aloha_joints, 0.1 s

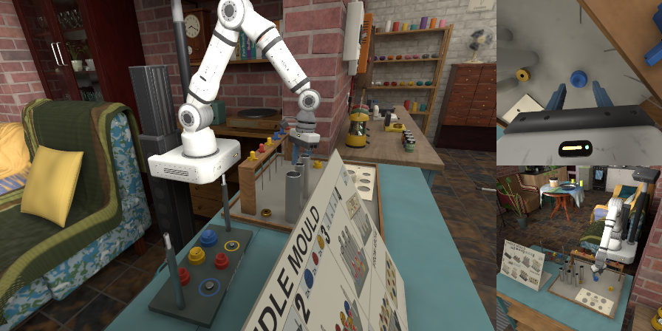R joints 1 26 117 -9 42 137, 501 -28 69, -9 -10 -99, -76 65 0, 51. Torso joints 502. Base. Camera 667 -841 416, -38 84 -39, 92 40 -5
[0.011, 0.455, 2.047, -0.154, 0.733, 2.389, 0.47, 0.502, 0.000, 0.000, 0.000]

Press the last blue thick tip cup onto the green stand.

[0.012, 0.465, 2.050, -0.155, 0.720, 2.391, 0.47, 0.502, 0.000, 0.000, 0.000]
